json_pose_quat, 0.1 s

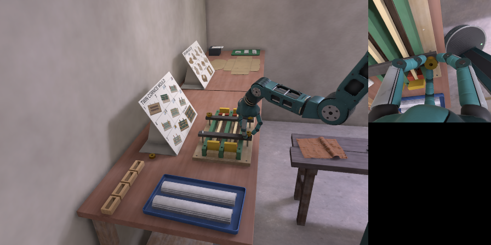R 464 263 93, 1 -2 -100, -92 -40 0, 30, tips 0 -17 153, 22 13 153, -24 14 153. Base. Camera -500 626 701, 88 -8 -47, -13 -99 -8
{"arm": {"position": [0.464, 0.263, 0.093], "rotation": [0.006, 0.836, -0.549, 0.010], "gripper": 0.030, "thumb": [0.000, -0.017, 0.153], "index": [0.022, 0.013, 0.153], "middle": [-0.024, 0.014, 0.153]}, "base": [0.000, 0.000, 0.000]}

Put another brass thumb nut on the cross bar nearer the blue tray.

{"arm": {"position": [0.461, 0.262, 0.093], "rotation": [0.003, 0.836, -0.549, 0.004], "gripper": 0.047, "thumb": [0.000, -0.032, 0.152], "index": [0.026, 0.015, 0.152], "middle": [-0.028, 0.016, 0.152]}}
